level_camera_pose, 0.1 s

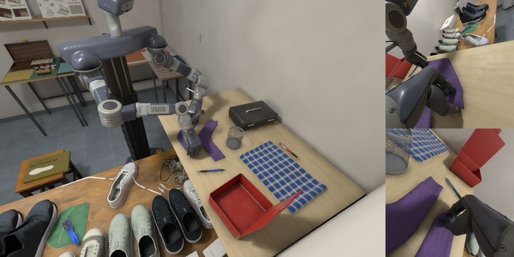R 23 707 579, 1 100 -1, 51 -1 -86, 2, tips 15 37 124, 21 54 126, 4 54 125, -13 48 122, -27 50 110. L 2 706 823, -2 100 -5, 38 5 92, 30, tips 15 -5 125, 21 -48 125, 4 -51 126, -12 -51 122, -28 -54 110. Base. Camera 722, 1 68 73, 100 -2 0
R506677395501600499551499414002t500500500i500500500m500500500r500500500l500500500 L501677456498600495538505592030t500500500i500500500m500500500r500500500l500500500 B500500500

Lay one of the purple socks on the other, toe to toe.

R506677394500600500551500414000t500504500i500494499m500495500r500499500l500499500 L500677455497600493538507592015t500484499i499503499m500504499r500504500l501505500
